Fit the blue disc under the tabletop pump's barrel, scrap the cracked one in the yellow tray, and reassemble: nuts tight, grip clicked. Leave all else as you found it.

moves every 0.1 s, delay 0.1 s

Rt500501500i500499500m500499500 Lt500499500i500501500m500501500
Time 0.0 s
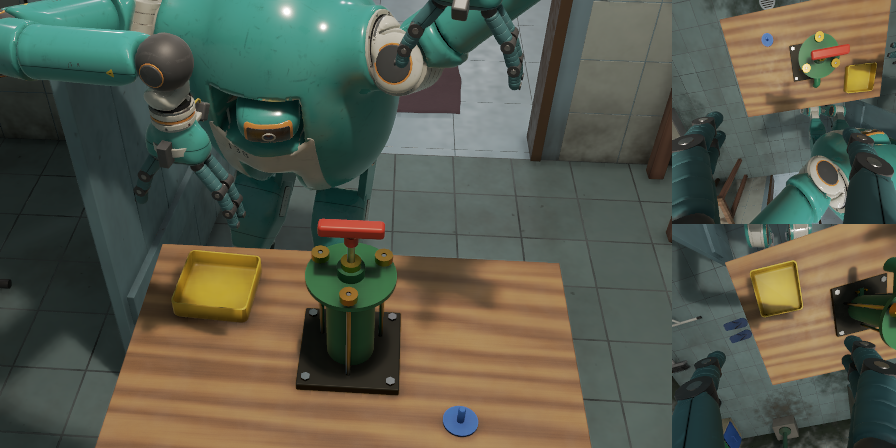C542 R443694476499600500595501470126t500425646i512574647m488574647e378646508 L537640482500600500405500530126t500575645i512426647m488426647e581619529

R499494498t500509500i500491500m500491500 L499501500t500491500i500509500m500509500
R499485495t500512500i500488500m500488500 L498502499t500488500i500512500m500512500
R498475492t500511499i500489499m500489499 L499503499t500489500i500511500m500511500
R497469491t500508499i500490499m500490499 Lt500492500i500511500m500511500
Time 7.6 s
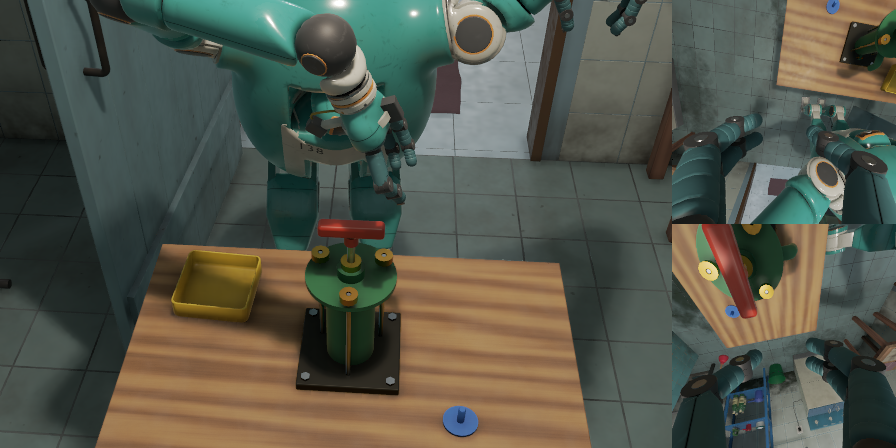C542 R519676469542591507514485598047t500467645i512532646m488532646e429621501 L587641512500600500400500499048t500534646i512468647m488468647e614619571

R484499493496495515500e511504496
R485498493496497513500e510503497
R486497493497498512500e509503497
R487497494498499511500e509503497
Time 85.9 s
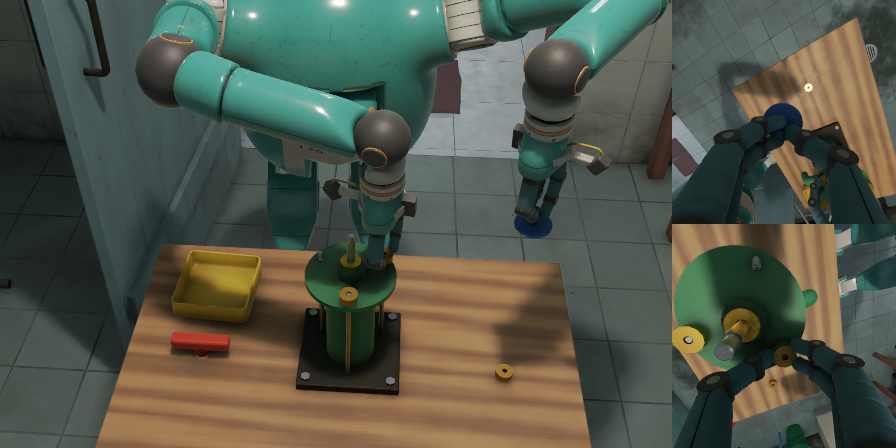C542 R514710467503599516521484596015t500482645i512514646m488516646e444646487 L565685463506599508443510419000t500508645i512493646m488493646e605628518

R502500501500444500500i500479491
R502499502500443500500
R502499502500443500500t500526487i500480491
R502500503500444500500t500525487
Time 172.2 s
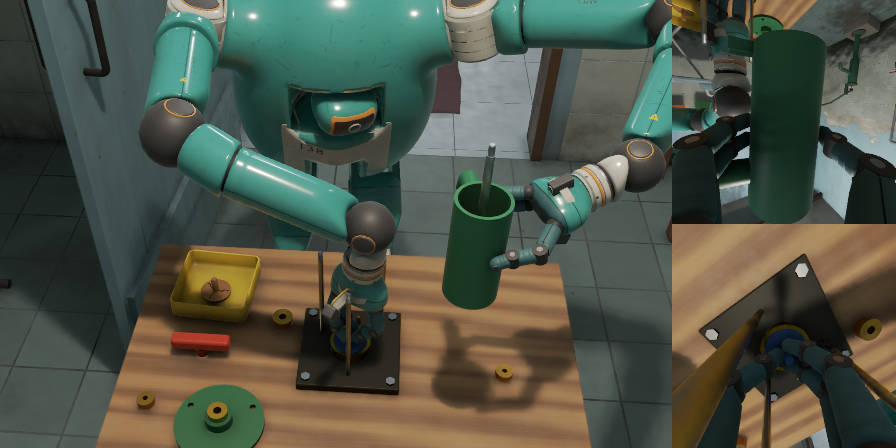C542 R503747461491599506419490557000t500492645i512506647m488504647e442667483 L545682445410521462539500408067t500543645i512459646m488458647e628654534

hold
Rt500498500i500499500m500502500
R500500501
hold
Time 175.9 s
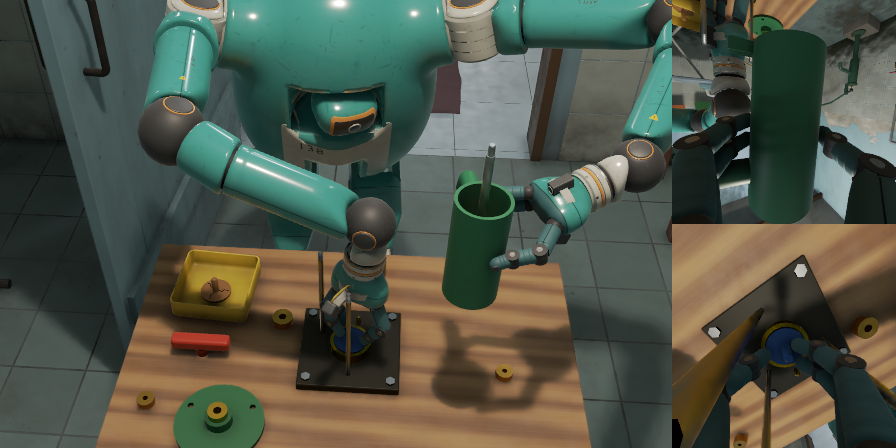C542 R503745461491599506419490557025t500477645i512518646m488520647e442666483 L545682445410521462539500408067t500543645i512459646m488458647e628654534

R499491501
hold
R500498500
hold
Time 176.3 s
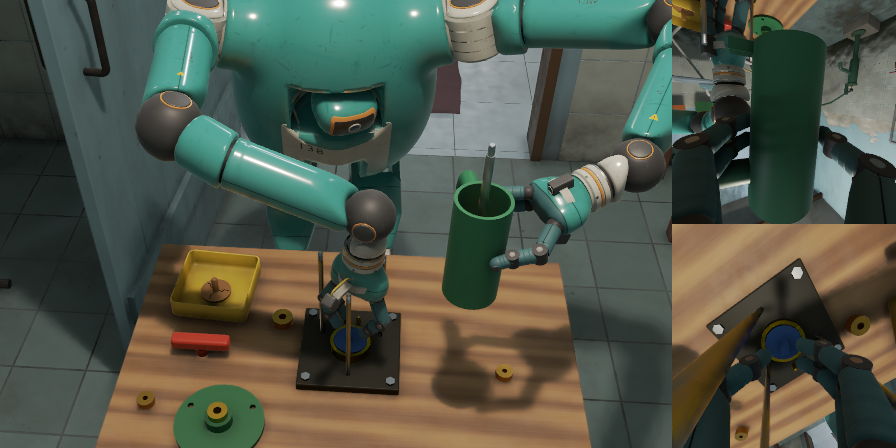C542 R503743461491599506419490557026t500478645i512521646m488521647e441664483 L545682445410521462539500408067t500543645i512459646m488458647e628654534

hold
R500498501t500499500i500501500m500501500
R500487501t500494500i500506500m500506500
R500473501m500506500
R499460501
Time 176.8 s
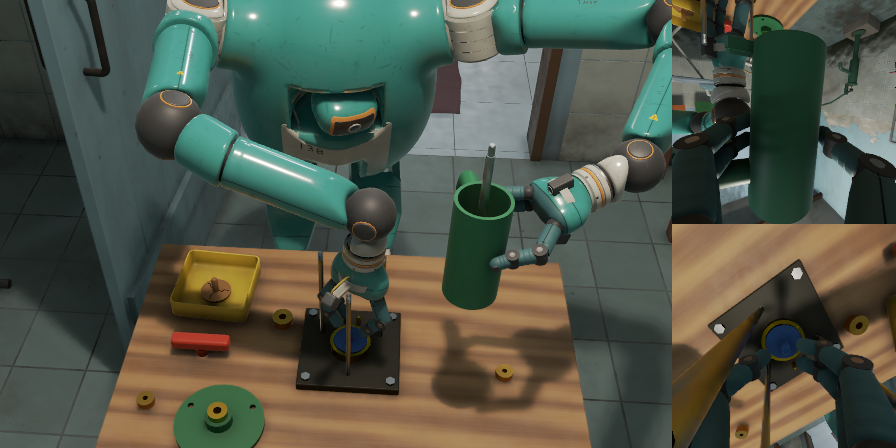C542 R503740461491599506419490557029t500476645i512522646m488522647e441663483 L545682445410521462539500408067t500543645i512460646m488458647e628654534

R499452501e497471505
R500446501i500501500
R499443501
R495444504501501500500
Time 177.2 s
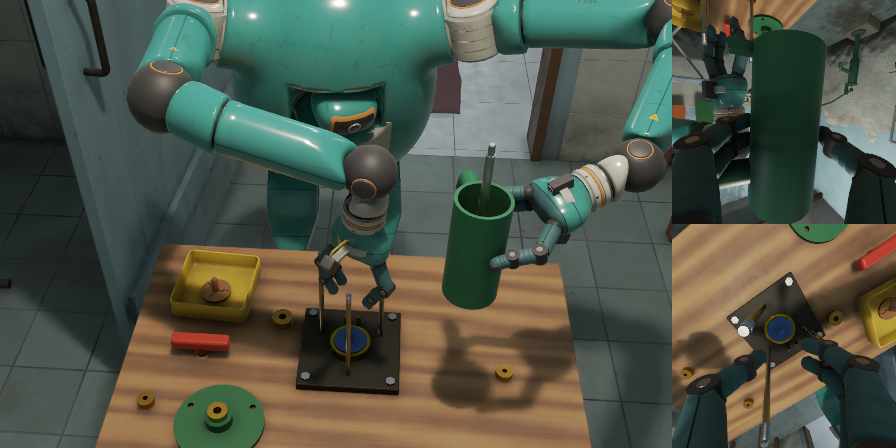C542 R503721461492600505419490557038t500472645i512527646m488527647e440652485 L545682445410521462539500408067t500543645i512459646m488458647e628653534

R489448507500503500500
R474465516500512500500
R458485525500521500500
R450497529500524500500
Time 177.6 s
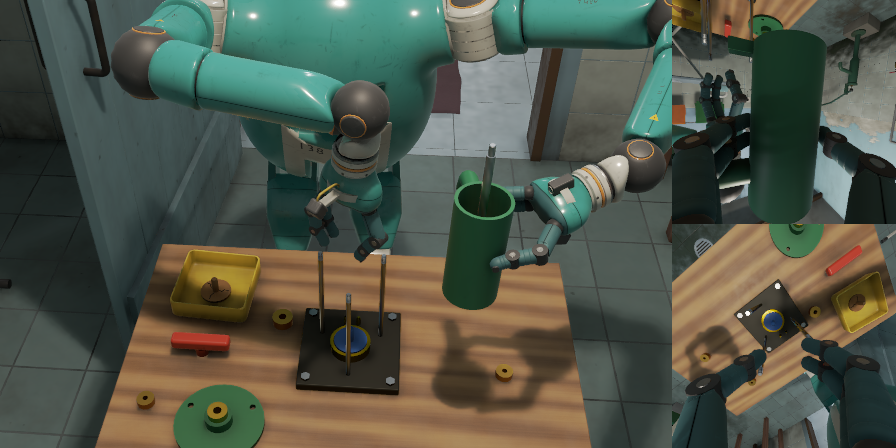C542 R498700464492600506423490563038t500472645i512527646m488527647e433642489 L545682445410521462539500408067t500543645i512459646m488458647e628653533

R451503529500525500500e446492518
R460519524500527500500e455499516
R471536517500528500500
R484549509501527500500
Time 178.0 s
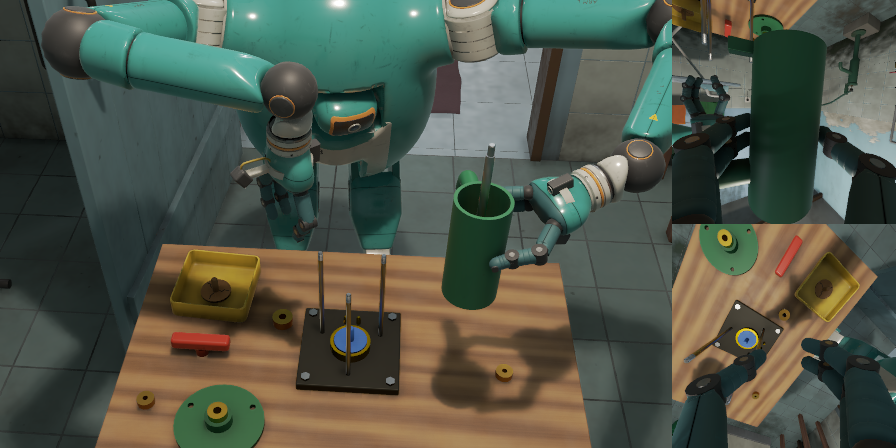C542 R478703476496600507452491587038t500472645i512527646m488527647e411639496 L545682445410521462539500408067t500543645i512459646m488458647e628654533

R494555503501525500500
R499556500501523500500
R500554500501520500500e504522491
R500547501500512500500
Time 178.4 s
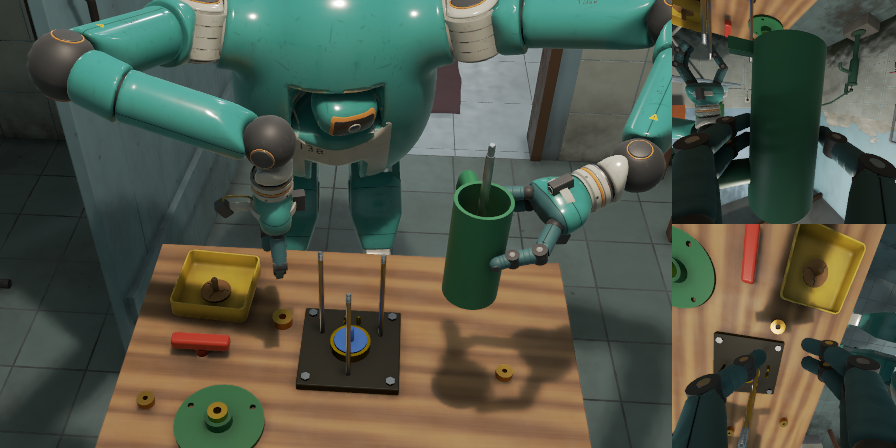C542 R474722478498600510483490598038t500472645i512527646m488527647e406648494 L545682445410521462539500408067t500543645i512460646m488458647e628654534

R500538501
R500529501
R500521500500500500500
R500510500
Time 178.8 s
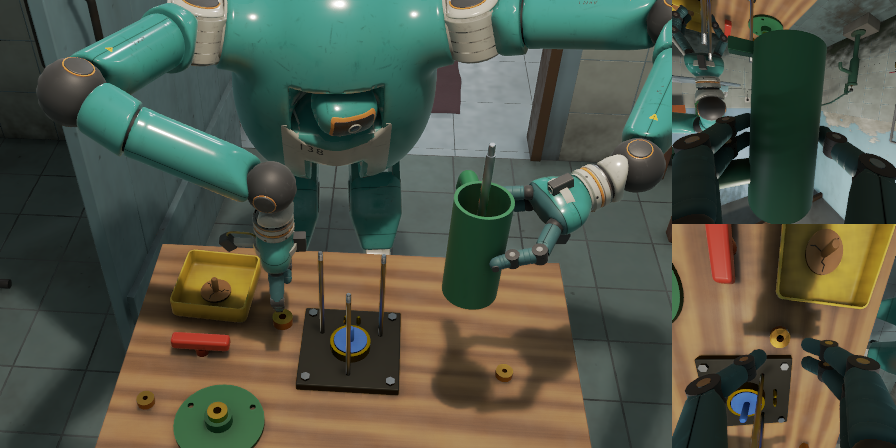C542 R474743478500599511498489599038t500472645i512527646m488527647e408656491 L545682445410521462539500408067t500543645i512459646m488458647e628654534

hold
hold
hold
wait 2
R500508501
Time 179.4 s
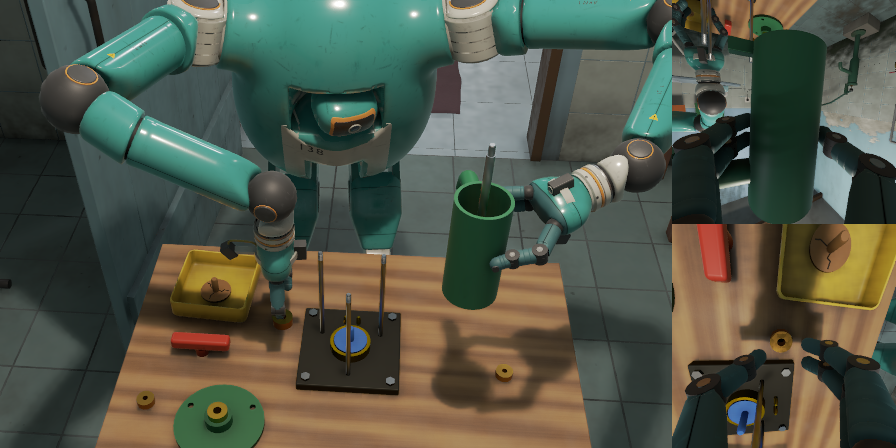C542 R474745478500599511498489599038t500472645i512527646m488527647e408658491 L545682445410521462539500408067t500543645i512459646m488458647e628654534

R500516500
R500521500
R500520500
R500517501
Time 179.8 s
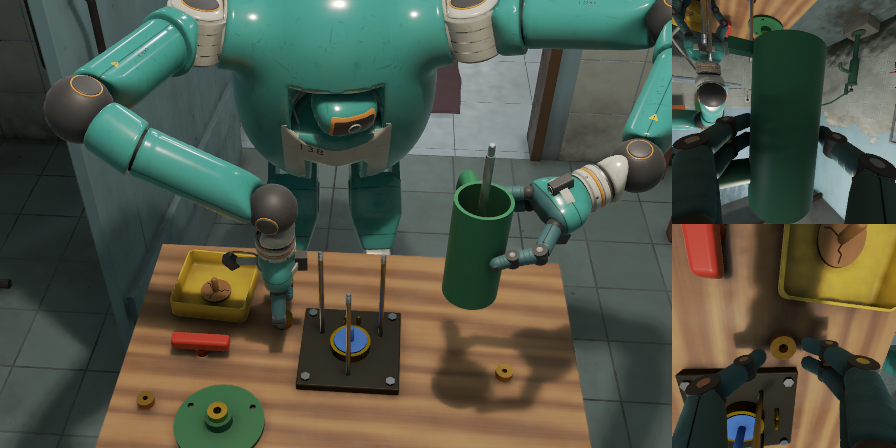C542 R474752478500599511498489599038t500472645i512527646m488527647e409661490 L545682445410521462539500408067t500543645i512459646m488458647e628654534

R500512501
R500506501
hold
hold
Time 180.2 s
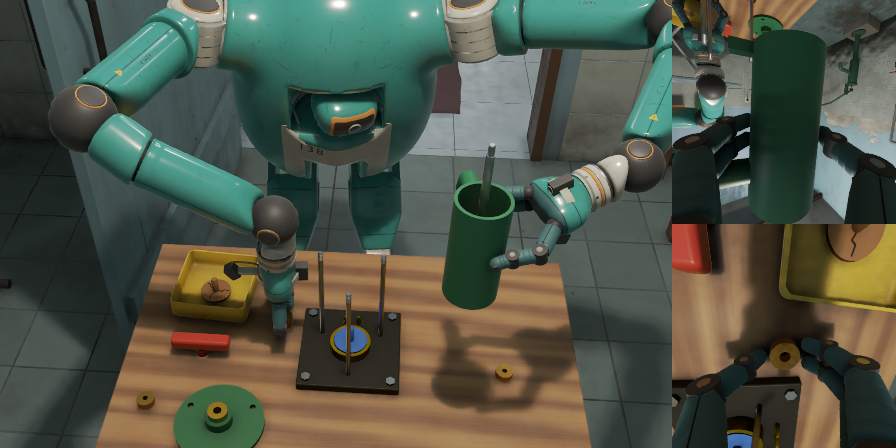C542 R474756478500599511498489599038t500472645i512527646m488527647e410665489 L545682445410521462539500408067t500543645i512460646m488458647e628654534

Rt500504500i500496500m500495500
Ri500495500
Rt500504500m500494500
Rt500500501i500499500m500499500
Rt500509497i500493498m500492497
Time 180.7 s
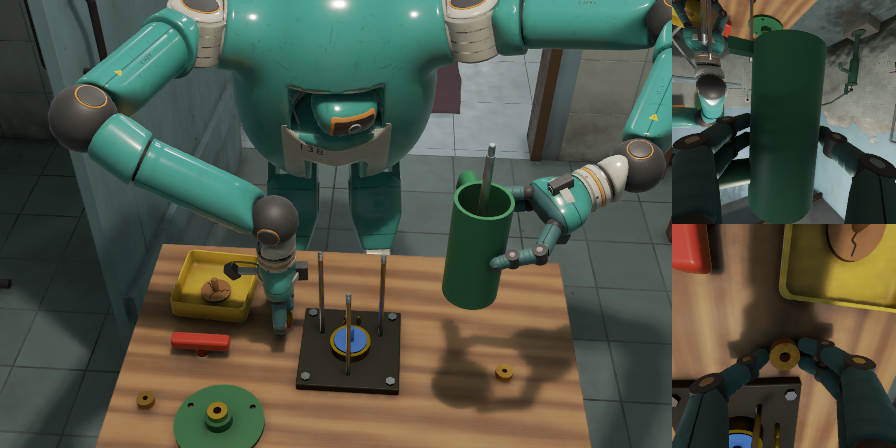C542 R474756478500599511498489599030t500475645i512523646m488522647e410665489 L545682445410521462539500408067t500543645i512459646m488458647e628654534

Rt500521492i500485495m500484494
Rt500524490i500482494m500481493
Rt500521492i500485495m500483495
Rt500519492
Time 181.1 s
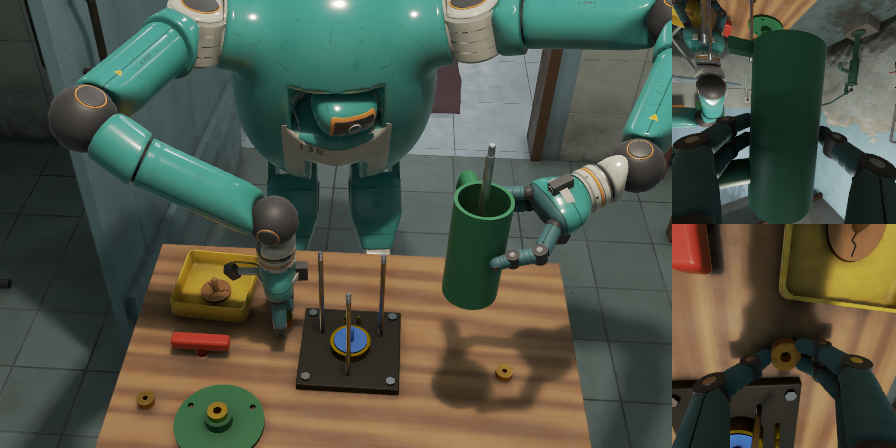C542 R474757478500599511498489599024t500479644i512520646m488520646e410665489 L545682445410521462539500408067t500543645i512459646m488458647e628654534

Rt500518493i500486496m500485495
Rt500517494i500487496m500486495
Rt500515494i500488496m500487495
Rt500514495i500489497m500488496
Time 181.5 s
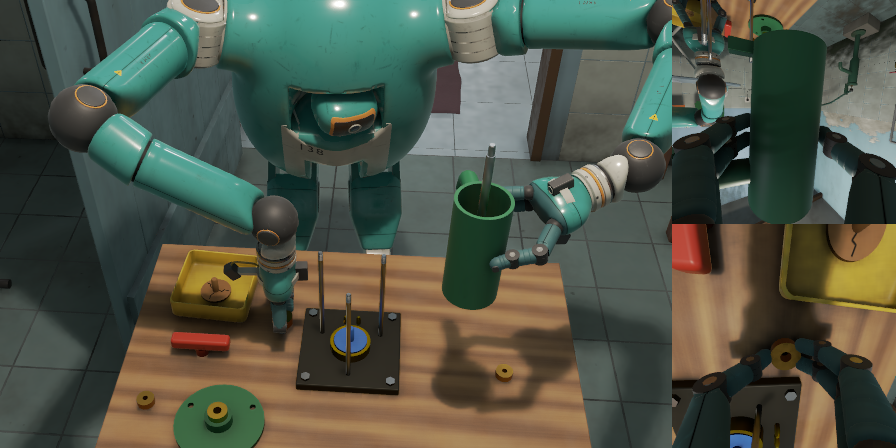C542 R474757478500599511498489599024t500479645i512520646m488520646e410665489 L545682445410521462539500408067t500543645i512459646m488458647e628654534

R500497500t500513495i500490497m500489496
R500486500t500513496
R500471501t500512496i500491497m500490497e497481504
R500457501500499500500e496473506
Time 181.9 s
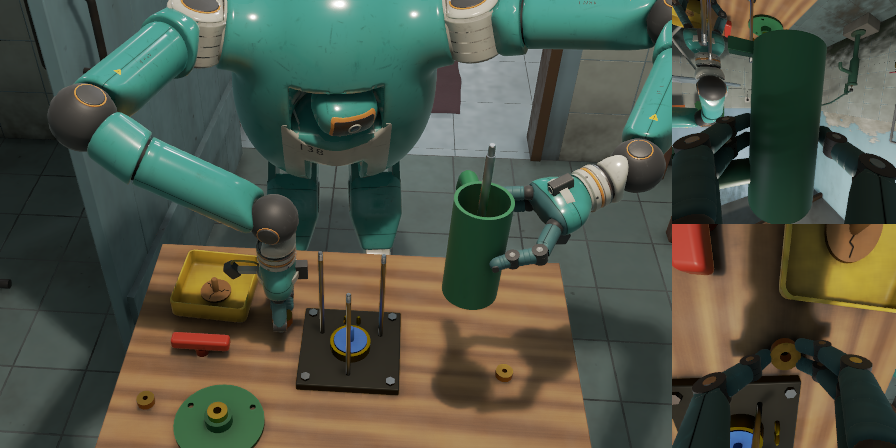C542 R474756478500599511498489599024t500479645i512520646m488520646e410663489 L545682445410521462539500408067t500543645i512459646m488458647e628654534

R499448501500497500500
R499444501500489500500t500512496i500492497
R500441501499482500500m500491497
R501440502499478500500t500511496i500492498
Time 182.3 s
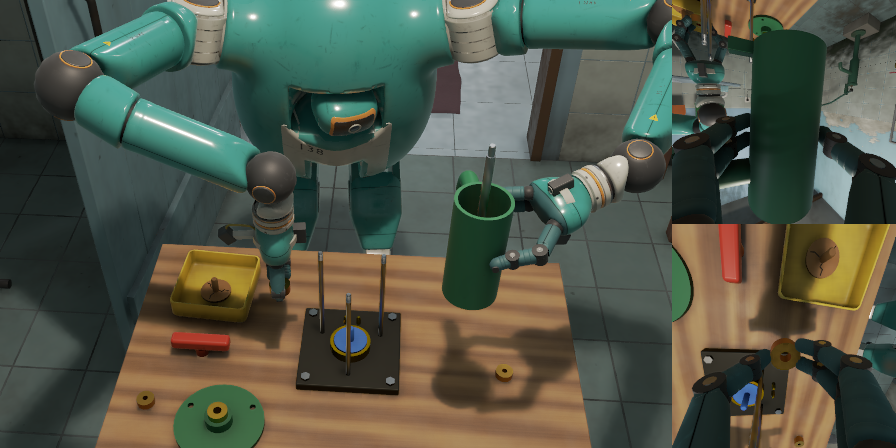C542 R474734478499599510491490599024t500478645i512520646m488520646e407652493 L545682445410521462539500408067t500543645i512460646m488458647e628654534

R501440501500477500500e502473509
R506443498500476500500e508475506
R514449493500475500500e518481500
R530467484500475501500e535491490
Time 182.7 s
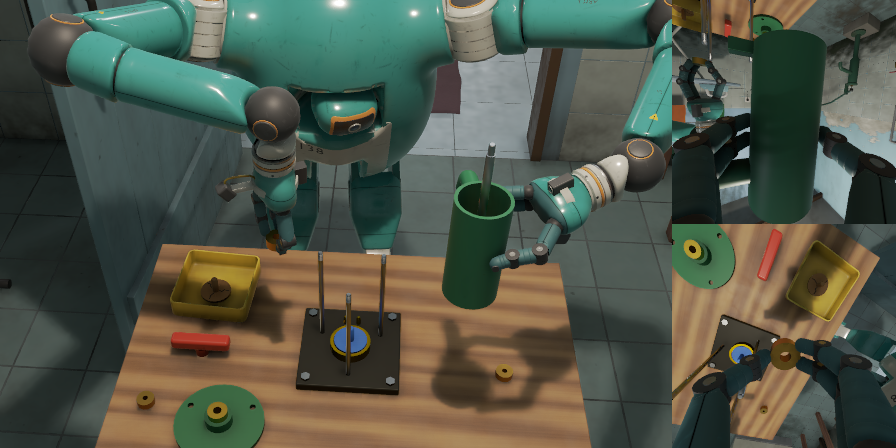C542 R475708477496600508459491591024t500478645i512520646m488520646e407641496 L545682445410521462539500408067t500543645i512459646m488458647e628653534

R544485476500475501500e550501483
R551498472501476500500e559507482
R549506472501478500500
R536523480500484500500
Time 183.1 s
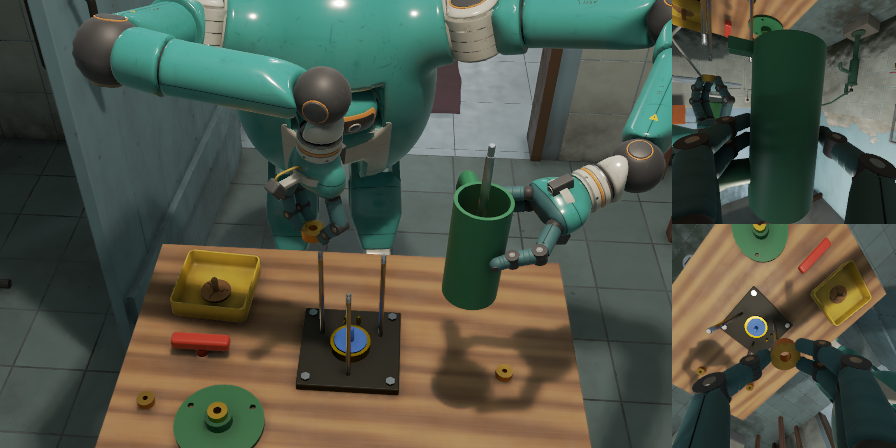C542 R492700468493599507429490570024t500478645i512520646m488520646e426640491 L545682445410521462539500408067t500543645i512460646m488458647e628654533

R521542488499491500500
R508554494
R502556498499499499500
R499550501
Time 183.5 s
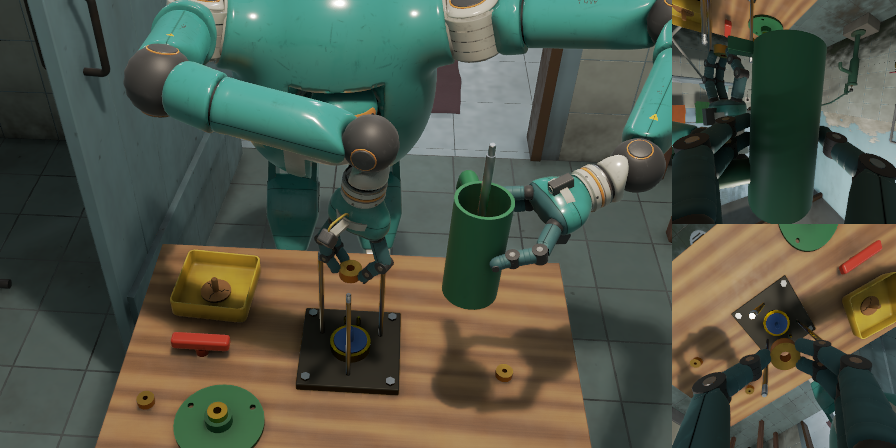C542 R502715461491599507419489557024t500478645i512520646m488520646e439650486 L545682445410521462539500408067t500543645i512459646m488458647e628654534

R499542501
R500532501
R500522501
R500511501
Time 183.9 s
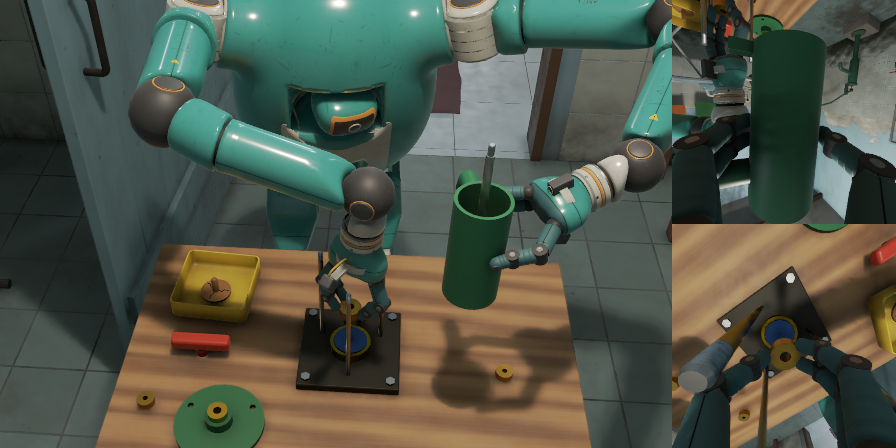C542 R502734461492599506418490557024t500478645i512520646m488520646e440660484 L545682445410521462539500408067t500543645i512459646m488458647e628654534

hold
hold
Rt500510497
hold
Rm500492498
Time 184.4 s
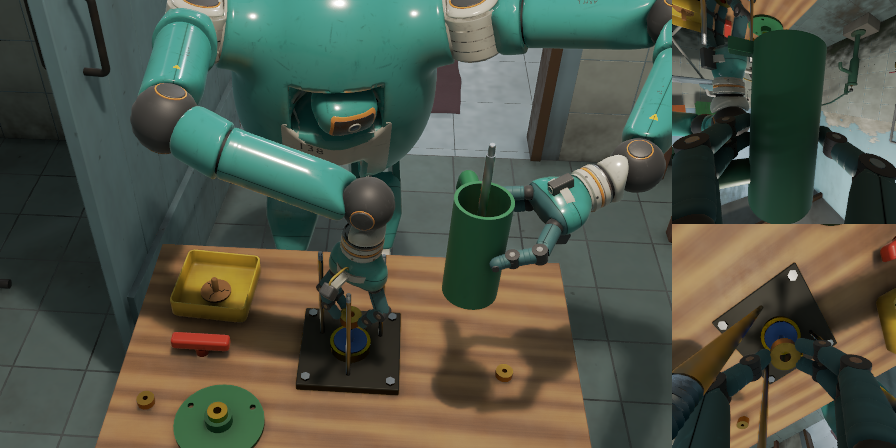C542 R503737461492599506419490557024t500478645i512520646m488520646e440661484 L545682445410521462539500408067t500543645i512459646m488458647e628654534

hold
hold
R499500500
R499503500t500509497i500493498
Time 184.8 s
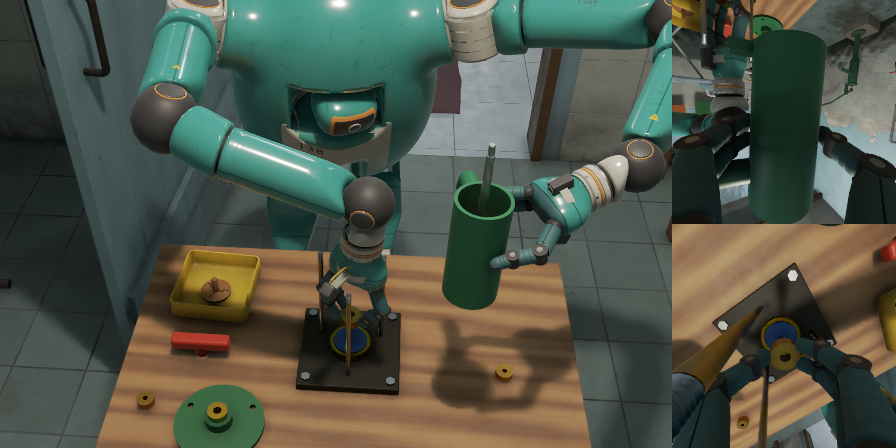C542 R503737461492599506419490557025t500478645i512520646m488520646e440661484 L545682445410521462539500408067t500543645i512459646m488458647e628654534

R499505501i500494498m500493498
R500505501
R500505501
R500505501
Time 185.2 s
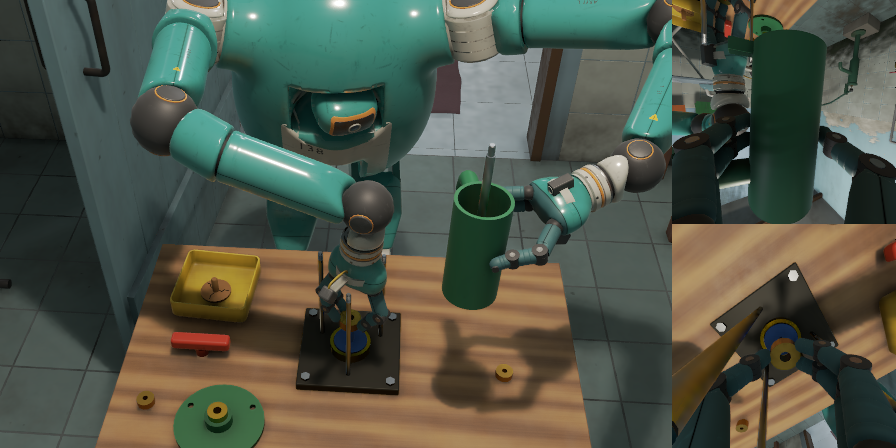C542 R502739461492599506419490557025t500478645i512520646m488520646e440662484 L545682445410521462539500408067t500543645i512459646m488458647e628654534

R500505501
R500505501
R500505501
R500505501e502500500
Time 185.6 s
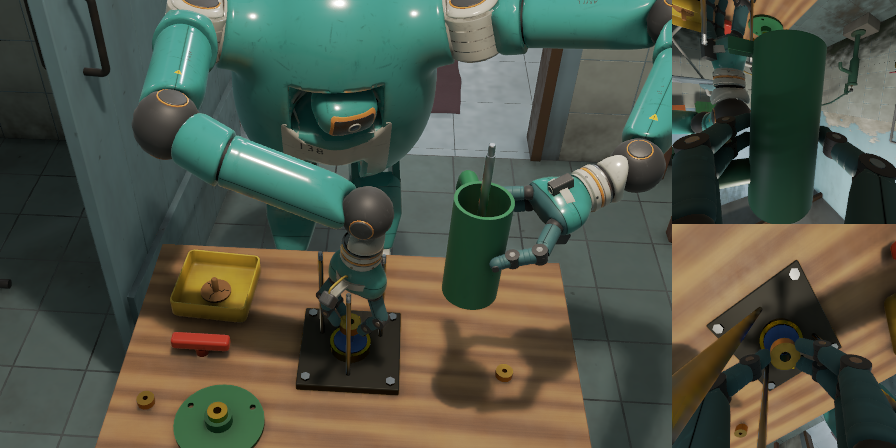C542 R502741461492599506419490557025t500478645i512520646m488520646e440664483 L545682445410521462539500408067t500543645i512459646m488458647e628654534

R500505500
R500505500
R499506501
R500505501
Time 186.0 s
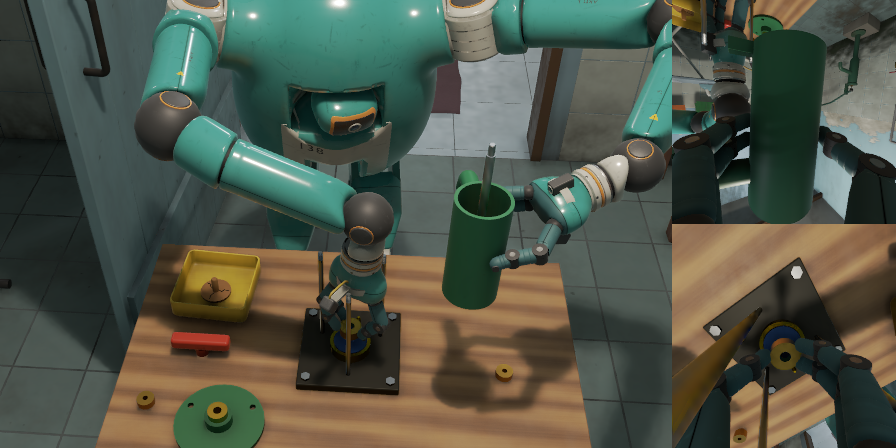C542 R502744461492599506418490557025t500478645i512520646m488520646e441665483 L545682445410521462539500408067t500543645i512459646m488458647e628653533

R500504501
R500505501
R500505500
R500505500
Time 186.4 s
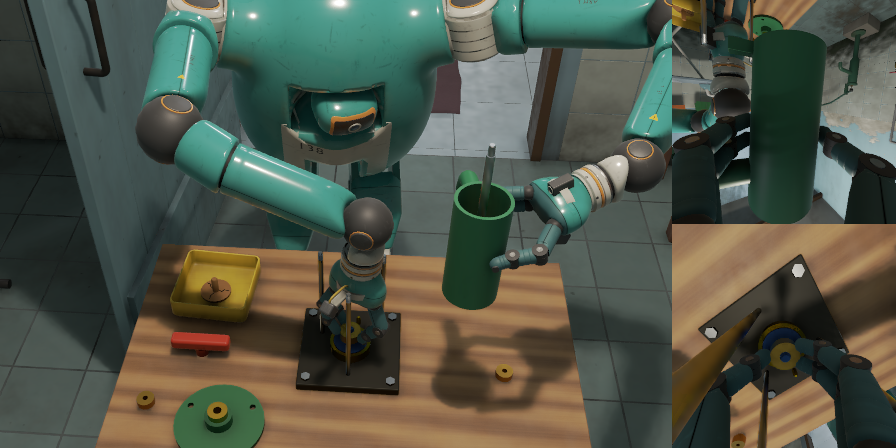C542 R502746461492599506418490557025t500478645i512520646m488520646e441666483 L545682445410521462539500408067t500543645i512459646m488458647e628653533

R499504501
hold
hold
R500500501t500508498
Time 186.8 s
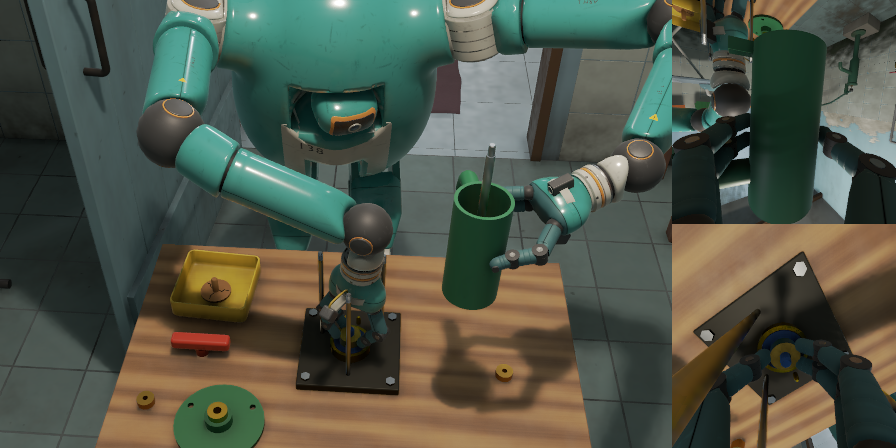C542 R502749461492599506418490557025t500478645i512520646m488520646e441667483 L545682445410521462539500408067t500543645i512459646m488458647e628653533

Rt500504499i500497499m500497499
Rt500499500i500501500m500501500
Rt500498500i500502500m500502500
Rt500497500i500503500m500503500
Rt500496500i500504500m500504500
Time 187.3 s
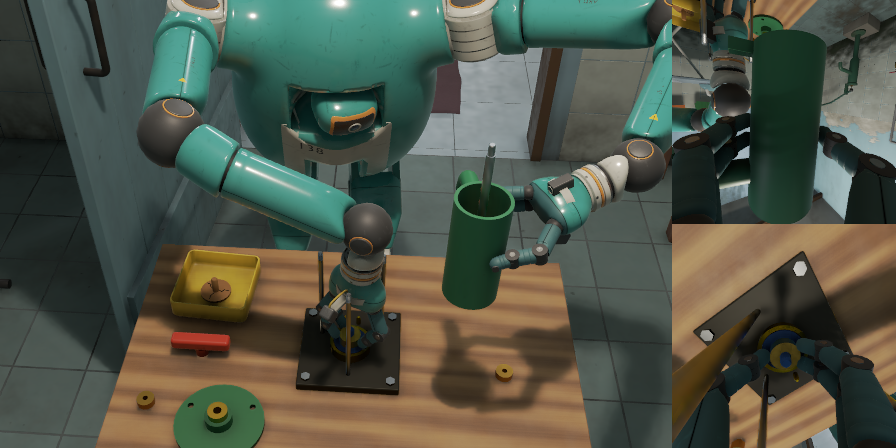C542 R502749461492599506418490557029t500476645i512522646m488522647e441667483 L545682445410521462539500408067t500543645i512460646m488458647e628653533

Rt500497500m500504500
hold
Ri500502500
Rm500501500
hold
R500489500
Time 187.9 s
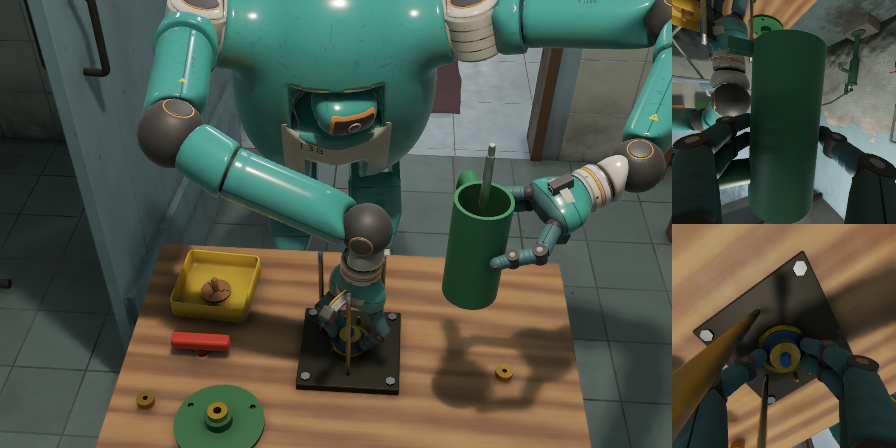C542 R502749461492599506418490557036t500473645i512526646m488526647e441667483 L545682445410521462539500408067t500543645i512459646m488458647e628653533

R500475501
R500461501
R499451501
R500442501
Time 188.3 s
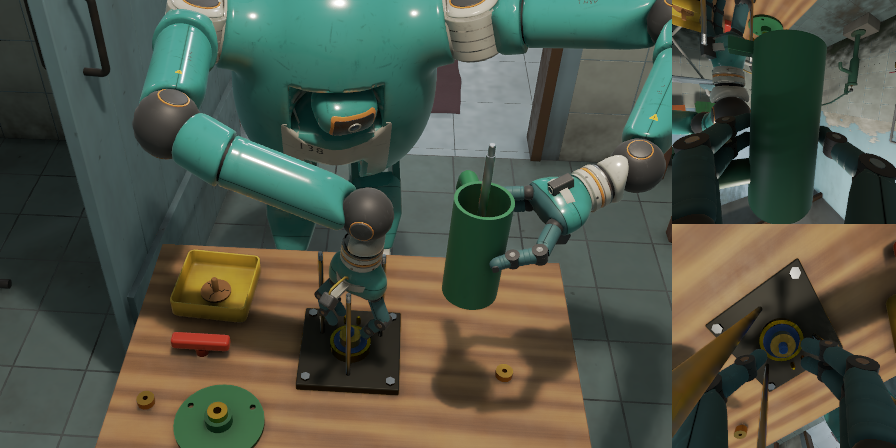C542 R502742461492599506418490557037t500473645i512526646m488526647e440662484 L545682445410521462539500408067t500543645i512459646m488458647e628653533

R500438501
R498436500e499467508
R495436498e499466510
R484452490501486499500
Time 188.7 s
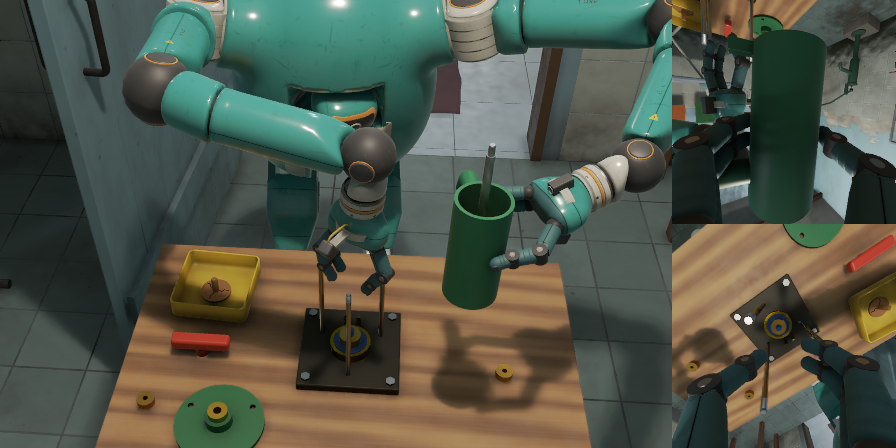C542 R502714461492600506419490557037t500473645i512526646m488526647e438649486 L545682445410521462539500408067t500543645i512459646m488458647e628653533

R468474479502466497500
R455495471502454496500
R450507468502450496500
R453520470502448496500
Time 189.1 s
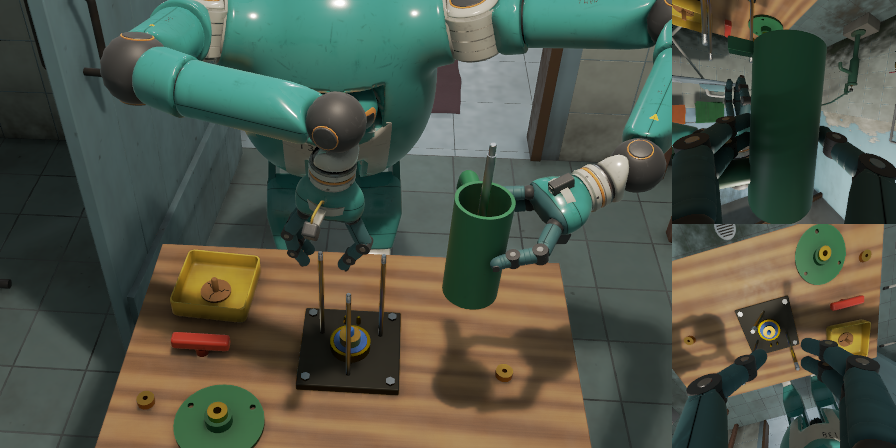C542 R490701453493600505402493520037t500473645i512526646m488526647e430645488 L545682445410521462539500408067t500543645i512460646m488458647e628653534

R457530472501447496500
R461540475500448496500e475525500
R463545476500448496500e478526501
R465546477500449497500e483526501
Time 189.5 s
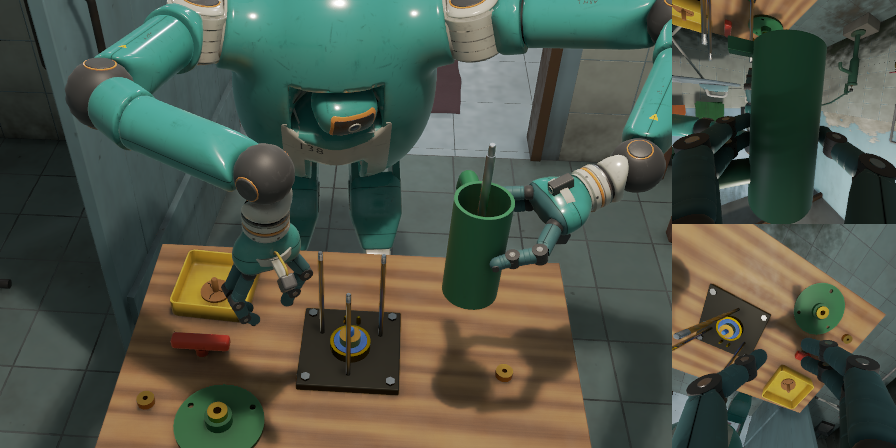C542 R471713441496600503415499447037t500473645i512526646m488526647e417655488 L545682445410521462539500408067t500543645i512460646m488458647e628653534

R467545478499450497500
R471541481498456497500
R477535485498463498500
R485528491499476499500
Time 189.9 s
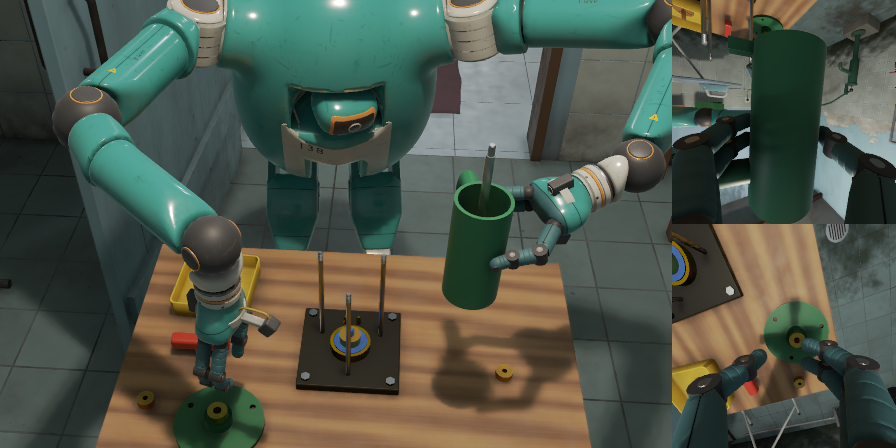C542 R457732431499600501470501405037t500473645i512526646m488526647e411666488 L545682445410521462539500408067t500543645i512460646m488458647e628653533

R493522497
R498513499499498500500
R500505500
hold
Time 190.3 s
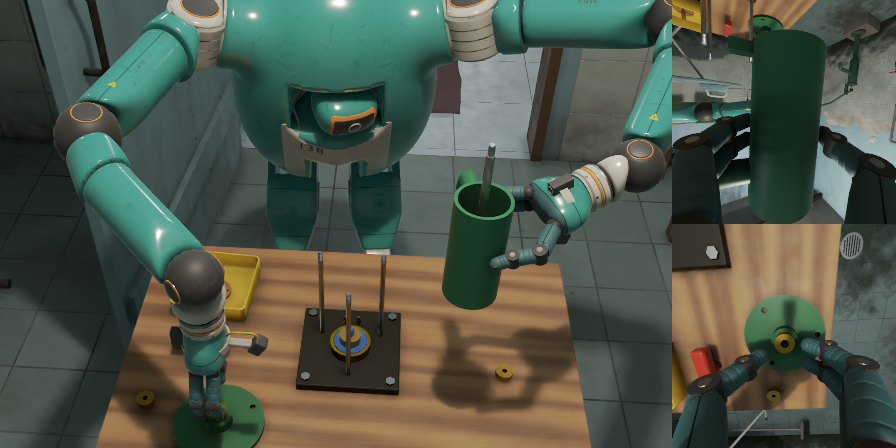C542 R453742429500600500491500400037t500473645i512526646m488526647e410672488 L545682445410521462539500408067t500543645i512459646m488458647e628653533

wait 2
R500499501
Rt500498500i500502500m500502500
R499506501500499500500t500496500i500504500m500504500 L491496505501501500500
R498515501500497500500t500496500m500504500 L479495510501502500500
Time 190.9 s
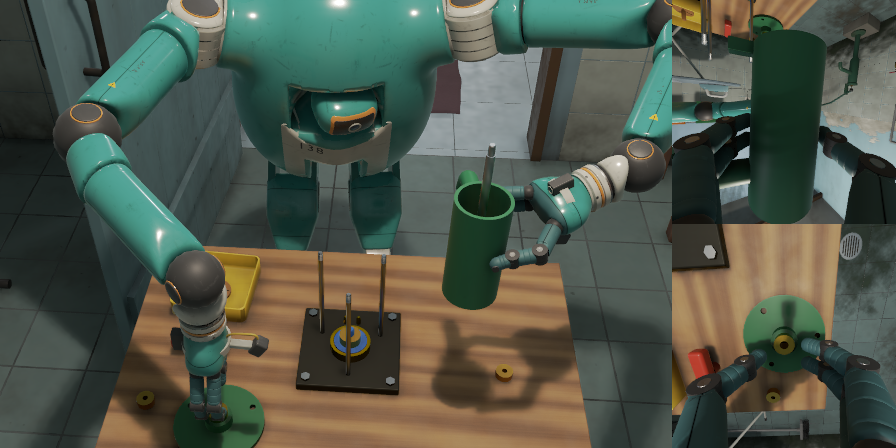C542 R453742429500600500491500400039t500472645i512527646m488527647e410672488 L545682445410521462539500408067t500543645i512460646m488459647e628653533

R498521502 L465494516500503500500
R498522501500498500500 L457494519500504499500
R499520501 L452494522501505499500
R500516501 L450494522501505499500
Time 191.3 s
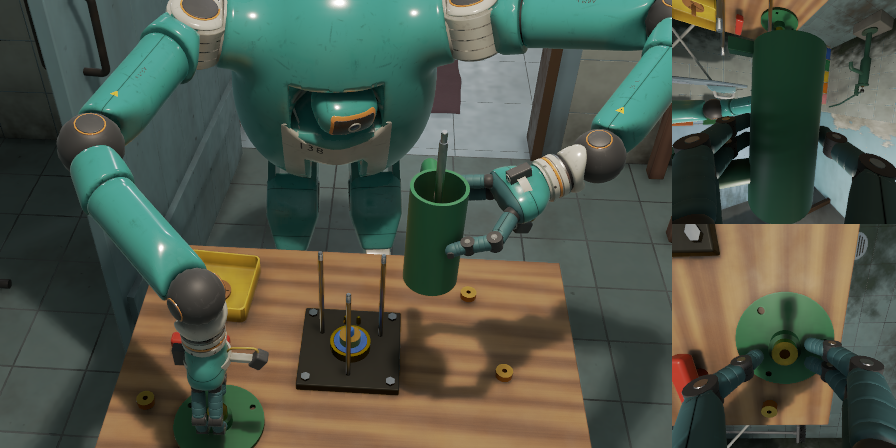C542 R453750429500600500495500400045t500468645i512530646m488530647e410676488 L532681451409522466535500406067t500543645i512460646m488458647e627653531

R500510501 L449495523501505500500
L450498523500505500500
L463515518500504500500
L480536510
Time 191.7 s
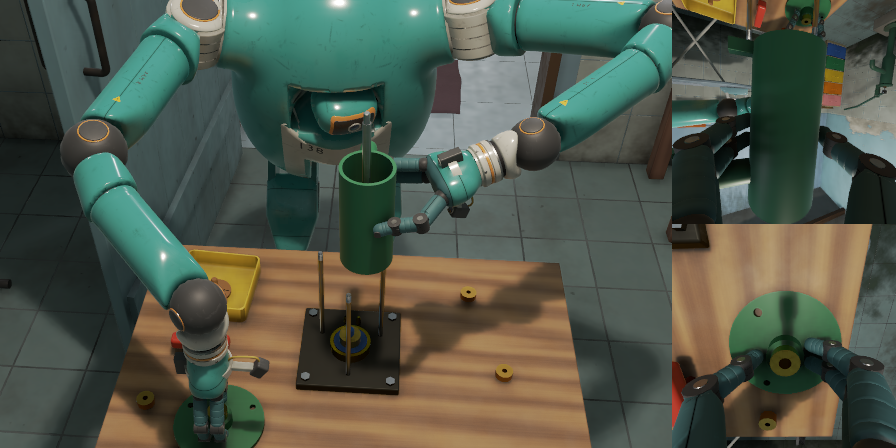C542 R453755429500600500495500400045t500468645i512530646m488531647e411679488 L510681460407524473528500404067t500543645i512460646m488458647e621652522

L495551503501501500500
L500554501
L501553501
L500551503
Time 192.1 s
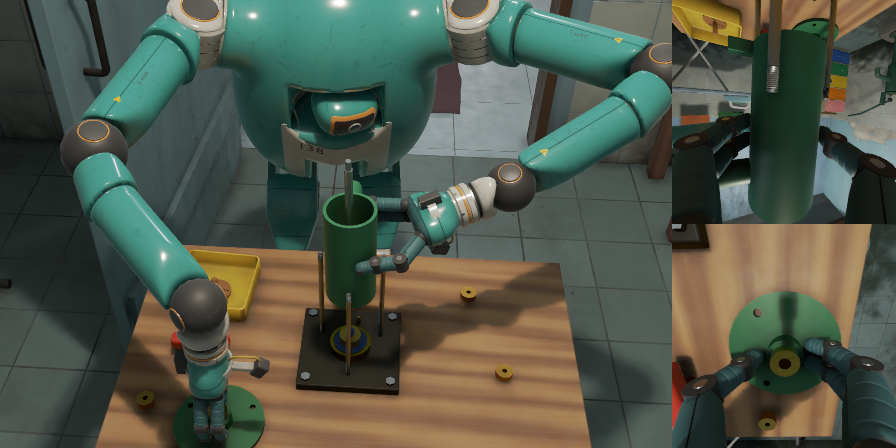C542 R453755429500600500495500400045t500468645i512530646m488531647e411679488 L505704462406524475526500403067t500543645i512460646m488458647e620666516

L500545502e497537498
L500537502e496531499
L500526501e497522500
L500518502e498516501
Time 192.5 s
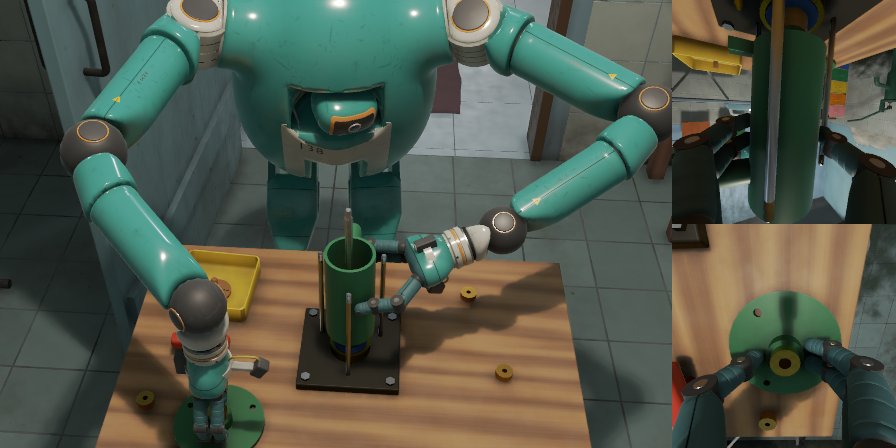C542 R453755429500600500495500400045t500468645i512530646m488531647e411679488 L505724463406524475526500403067t500543645i512460646m488458647e619683515

L500508501e498507500
Le499501499
hold
hold
